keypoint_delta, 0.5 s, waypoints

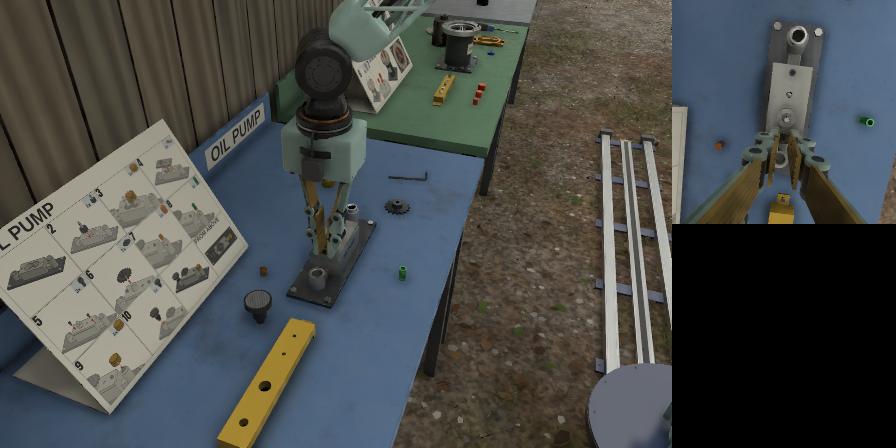R -23 620 770, -1 100 0, 93 1 -36, 13. Camera 700, 0 60 80, 100 1 0

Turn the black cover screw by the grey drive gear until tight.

R493500492507500498498500501
